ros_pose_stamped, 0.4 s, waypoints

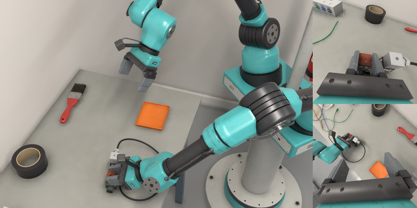R 652 -56 307, 57 12 -81, 18 -98 -2, 94. L 807 89 58, 75 -51 -42, -56 -83 0, 30. Camera 953 757 1086, -29 -63 -72, -90 44 -2
right_pose: {position: {x: 0.6520, y: -0.0557, z: 0.3074}, orientation: {x: -0.948, y: -0.083, z: -0.305, w: 0.034}}
right_gripper: {position: 0.0937}
left_pose: {position: {x: 0.8068, y: 0.0885, z: 0.0583}, orientation: {x: 0.805, y: -0.245, z: 0.517, w: 0.159}}
left_gripper: {position: 0.0296}

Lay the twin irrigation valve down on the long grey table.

right_pose: {position: {x: 0.6522, y: -0.0555, z: 0.3073}, orientation: {x: -0.948, y: -0.082, z: -0.305, w: 0.034}}
left_pose: {position: {x: 0.7970, y: 0.0946, z: 0.0486}, orientation: {x: 0.810, y: -0.246, z: 0.508, w: 0.159}}
left_gripper: {position: 0.0000}
